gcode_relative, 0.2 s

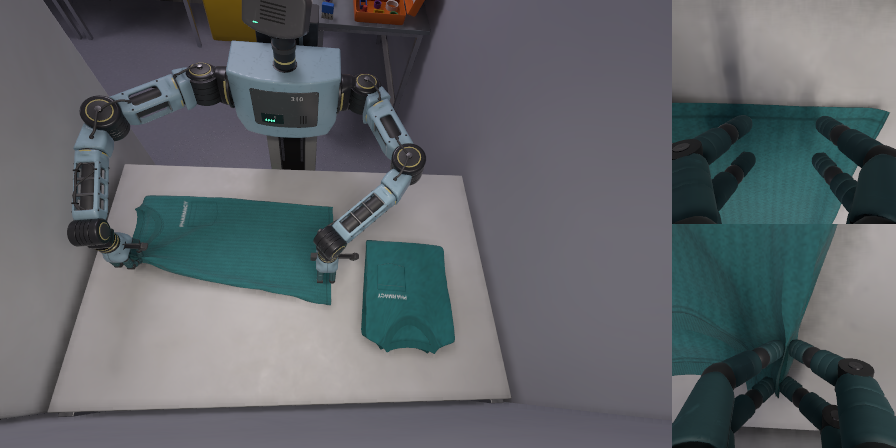R 510 -458 53, -7 0 -100, 100 0 -7, 1, tips 19 -6 130, 19 11 131, -19 2 130, -19 -14 130. L 536 135 49, 0 0 -100, 100 0 0, 53, tips 19 34 131, 19 -35 131, -19 -34 131, -19 34 131. Base. Camera 859 75 1056, -43 9 -90, 1 100 9

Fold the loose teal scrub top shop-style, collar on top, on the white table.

T1 G91 G1 X0.0 Y0.0 Z0.0 A0.0 B0.0 C0.0 S0.0
T2 G91 G1 X0.1 Y-3.3 Z-11.7 A0.0 B0.0 C0.0 S52.3
